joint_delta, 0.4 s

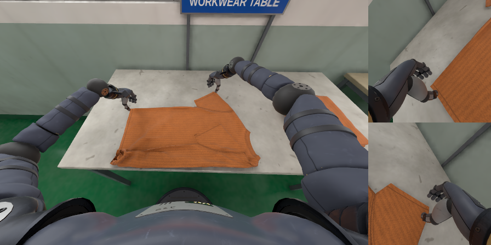R joints 80 20 -94 36 104 -44 -23, 756 -184 68, -2 -2 -100, 84 54 -2, 47, tips 15 16 124, 21 77 125, 4 77 125, -13 78 122, -28 80 109. L joints 46 52 -48 91 55 -60 17, 609 303 68, -2 0 -100, -97 24 2, 47, tips 15 -16 125, 21 -78 125, 4 -78 126, -12 -79 122, -27 -81 109. Torso joints 687. Base. Head 0 55. Camera 123 0 587, 57 0 -82, 0 -100 0

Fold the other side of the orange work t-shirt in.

R469474525443512508451501t500500500i500500500m500500500r500500500l500500500 L478484496484451522546501t500501500i500500500m500500500r500500500l500500500 B500500500 E499500
